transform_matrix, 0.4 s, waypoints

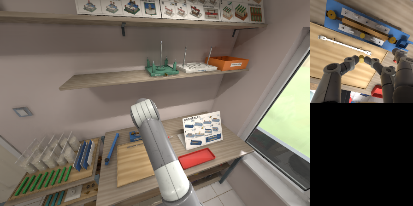R 689 7 149, 2 -2 -100, 30 -95 2, 12, tips 0 -18 175, 30 95 176, 0 17 178, -30 98 175. Base. Camera 25 131 886, 81 -25 -53, -29 -96 0
matrix: 0.954 0.298 0.020 0.689 0.298 -0.954 -0.016 0.007 0.014 0.021 -1.000 0.149; gripper: 0.012; thumb: 0.000 -0.018 0.175; index: 0.030 0.095 0.176; middle: 0.000 0.017 0.178; ring: -0.030 0.098 0.175
base: 0.000 0.000 0.000

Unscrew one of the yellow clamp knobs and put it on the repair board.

matrix: 0.954 0.298 0.020 0.634 0.298 -0.954 -0.029 -0.002 0.011 0.034 -0.999 0.106; gripper: 0.000; thumb: 0.000 -0.004 0.170; middle: 0.000 -0.006 0.168
